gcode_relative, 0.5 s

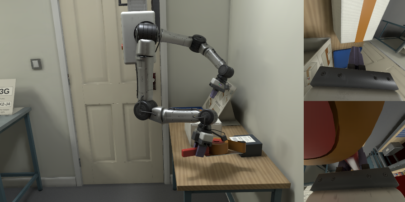R 244 -490 111, -29 -18 -94, 24 -96 11, 22. L 445 5 240, -47 2 -88, -88 3 47, 0. Base. Camera -1 -1539 680, 4 96 -28, 100 -5 -4

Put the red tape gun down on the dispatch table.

T1 G91 G1 X-2.2 Y-6.1 Z-68.9 A4.2 B-0.2 C-4.4 S0.1
